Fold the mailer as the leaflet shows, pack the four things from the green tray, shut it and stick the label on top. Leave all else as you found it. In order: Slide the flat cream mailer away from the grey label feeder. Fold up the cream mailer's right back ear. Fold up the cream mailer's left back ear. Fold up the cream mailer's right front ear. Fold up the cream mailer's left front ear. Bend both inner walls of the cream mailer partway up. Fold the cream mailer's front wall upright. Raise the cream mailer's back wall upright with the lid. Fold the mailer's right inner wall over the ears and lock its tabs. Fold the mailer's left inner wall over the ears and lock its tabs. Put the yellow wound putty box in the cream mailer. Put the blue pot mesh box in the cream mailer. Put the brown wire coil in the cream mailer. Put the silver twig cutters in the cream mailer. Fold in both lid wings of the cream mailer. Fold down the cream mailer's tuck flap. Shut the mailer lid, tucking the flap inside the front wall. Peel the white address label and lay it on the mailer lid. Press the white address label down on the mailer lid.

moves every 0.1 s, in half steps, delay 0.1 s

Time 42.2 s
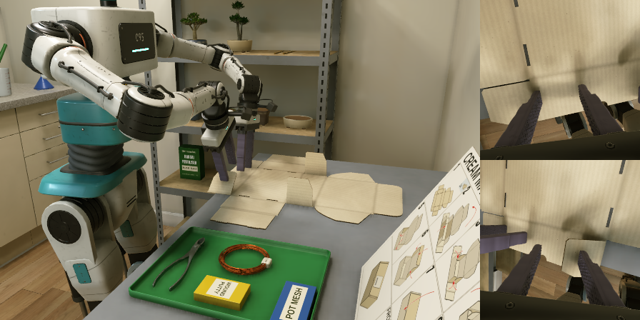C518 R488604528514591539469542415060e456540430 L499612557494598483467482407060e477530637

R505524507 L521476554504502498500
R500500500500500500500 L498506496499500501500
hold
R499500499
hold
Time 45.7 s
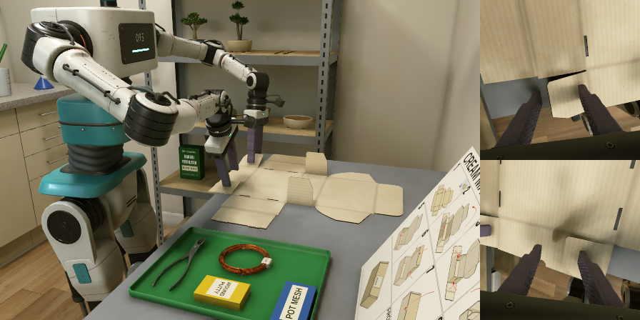C518 R490608530513591539469541414059e457542433 L508613580495599486466485407060e468527648

L495500482496500502500
L490496464490500505500
L491480468483500507500e499490504
L495466479475500510500
L493460478472502510500
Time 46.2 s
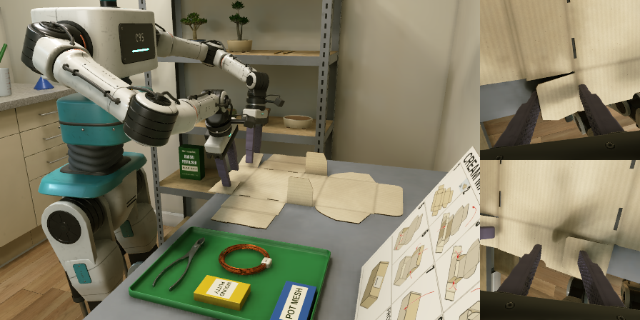C518 R490608530513591539469541414059e457542433 L506611575493598479466478408061e468526648

L492462474474500508500
L489466471481500507500
L488468465488500505500
L485478454494500503500
L482490443
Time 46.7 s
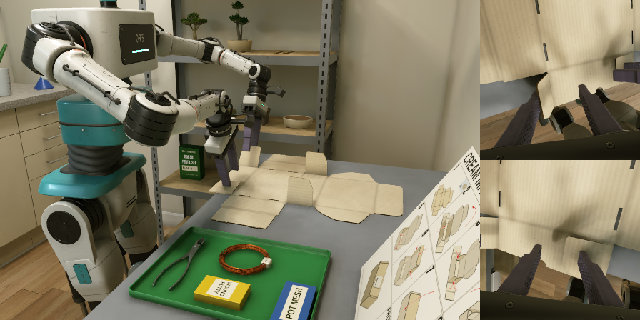C518 R490608530514591539469541414059e457542433 L503601567486591460468458415060e465525650

L479508440
L480524444
L483542453
L488550462
L493536481
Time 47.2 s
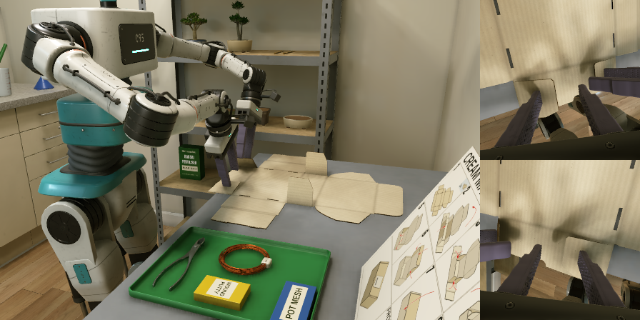C518 R490608530514591539469541414059e457542433 L498604552486591460468458415060e472529644

R503506503 L498508496
R503466500497502500500 L503462506504500498500
R501424493493502502500 L508420515511500497500e506458505
R493404469492500503500 L520406537512500495500
R490416440492498503500 L534422555511500497500
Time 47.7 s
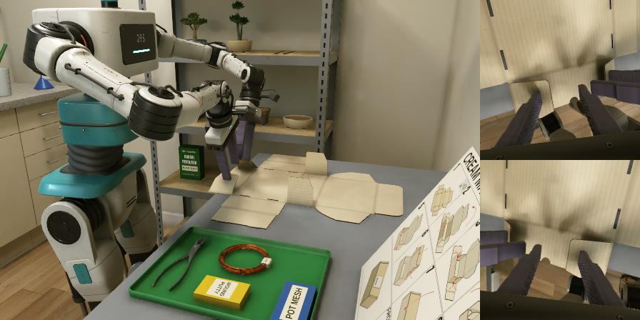C518 R490601530513592536468538413060e459538433 L498599551487592464468461414060e473527643

R507448415489500503500 L561454561510500498500
R526478400488500505500 L585482558511500497500
R533500392488500505500 L595504559512500495500
R529516391486500506500e468484458 L591518563512500495500
R519532393486500506500e467490462 L581532568514500494500
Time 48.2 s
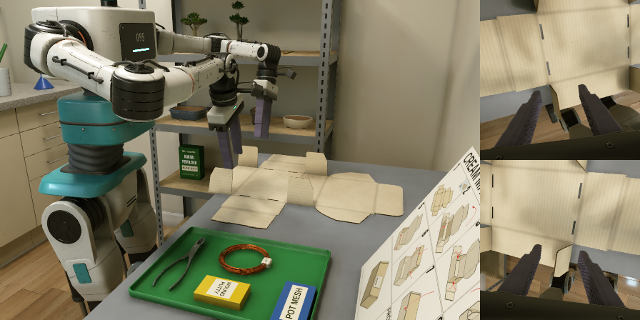C518 R492588510510596527467529410060e454528421 L513588565490596472467471410060e474521643

R512544395486500506500e466500466 L576546571515500495500
R508550396485500505500e466504469 L572552573515500495500
R505556402485500505500e472508477 L569556570515500492500
R503570422483500507500e485516492 L554572557517500491500
R503578446482500505500e503520508 L536580538518500492500
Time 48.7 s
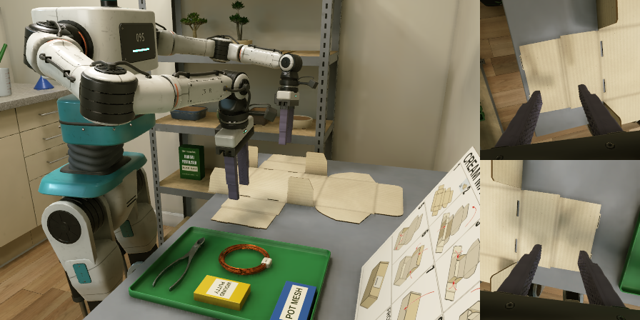C518 R496600478504599514466514407060e444528412 L536600586495599486466485407060e478523638

R502554474 L519554517512500495500
R501518493494500500500
L501502501
R500498500500500500500
R500500500 L500502500
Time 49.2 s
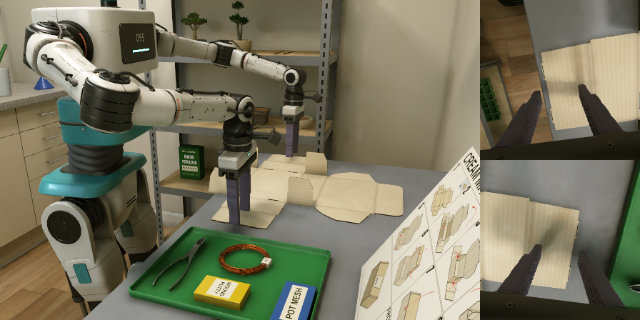C518 R497611471502600505466505406060e445531414 L541611591498600494465494406060e480527634

L499500499
hold
R500506503 L497506497
R503518506 L495518490
R505520510 L494520486
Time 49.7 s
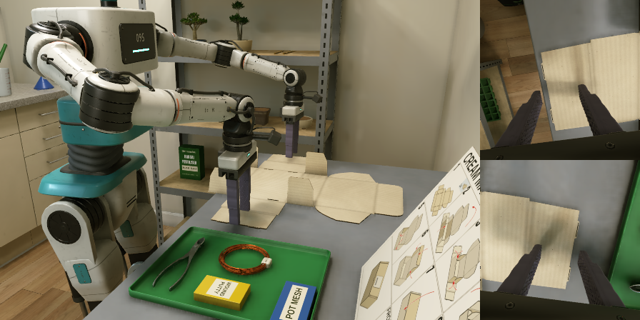C518 R497611471502600505466506406060e445531414 L541611591498600494465494406060e480527634

R508510512 L494510486
R508502515501500499500 L495502485
R508502518 L496502483
R506500514 L495498485497500500500e504492498
R505492512 L495490485
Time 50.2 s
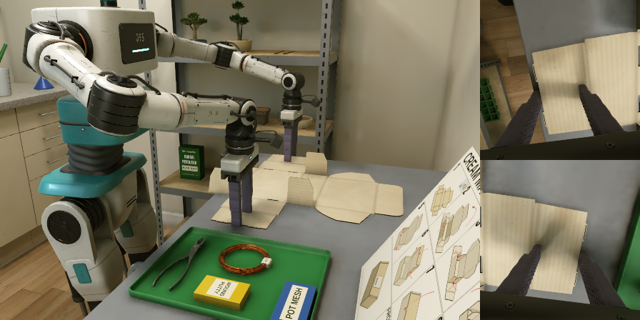C518 R498614473501600504465504406062e447533416 L540614588499600496466495406062e481528633

R505480515507498498500 L496480483493500502500
R507468517508498497500 L496470480492500503500
R507462522510500495500 L495464476489502503500
R510458528511500497507 L491462471489502503507
R512460532511498497500 L488462468
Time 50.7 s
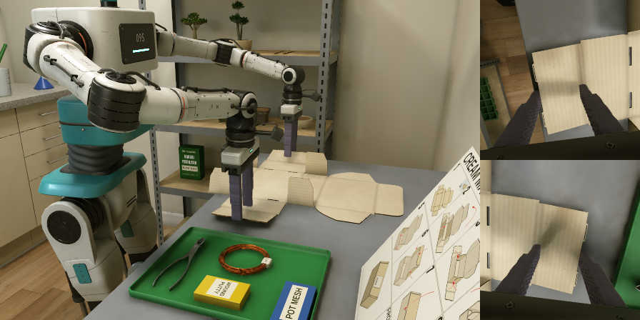C518 R498609474502600506466506406063e447531415 L539608587498600493466493406063e481525634

R513464536510498495500 L487466464489502503500
R513470539510500495500 L485474463
R513476539e510490507 L487482464
R505496512e495492493 L497500489
R487526467504498498500 L513524531497500503500
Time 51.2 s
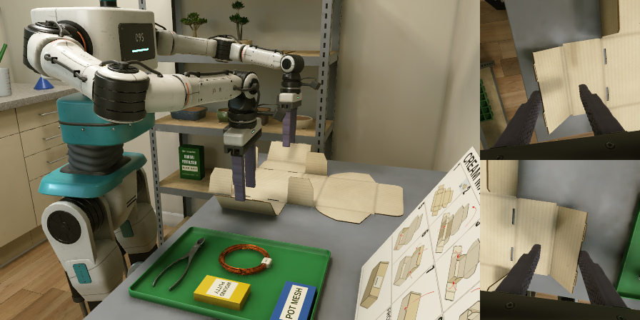C518 R501599480503600509465509407062e450527417 L537598582498599490466490407062e481522635

R480552447 L520552550499500501500
R484572456500500500500 L515572543
R490562475 L508564526
R497532489 L506532511
hold
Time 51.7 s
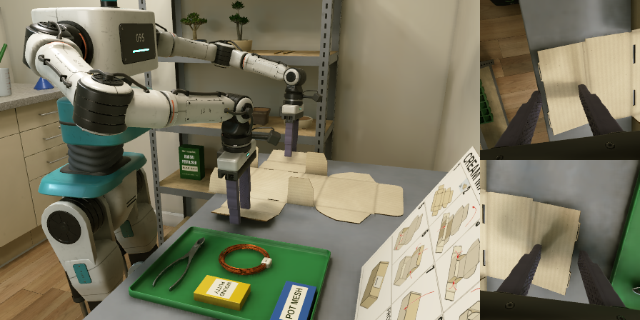C518 R497612471503599510466511406060e443532412 L540612590496599489466488407060e480528635

L500498500
hold
R502500504 L500502497
R503504508 L497504492
R506506514503500500500 L493504483497500500500
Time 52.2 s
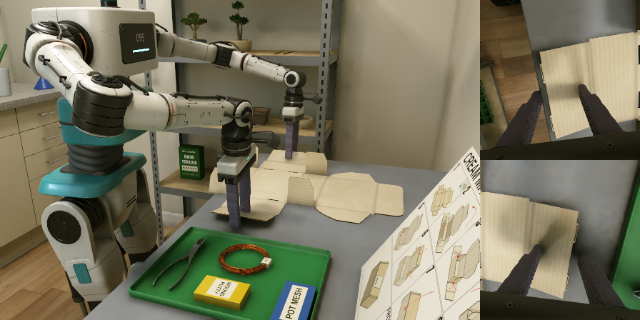C518 R497612471504599510466511407060e442532412 L541612591497599489466489407060e480528635

R510502522508500497500 L492502479492500503500
R510492525512500495500 L493498481492500503500
R507484522517500493500
R507472519517500493500
R508462524515498495500
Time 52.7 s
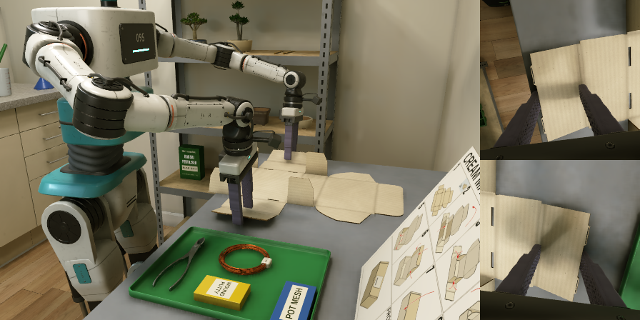C518 R499611475506598517466518408062e442533412 L540613587496599486466485407062e480529634

R510460528511498497488
R510464528
R508480526501500499469
R508504524499500501500
R505528515496500502482e519504517
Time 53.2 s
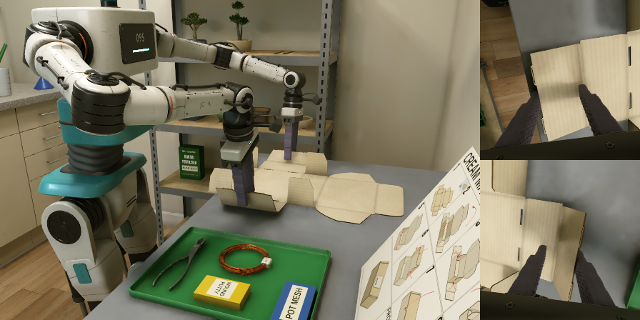C518 R501603481509597524467526409034e442531412 L539613587496599485466485407061e480529634

R502546504493500502500
R501542499493500502500
R499522499 L498500496499500501500
hold
hold
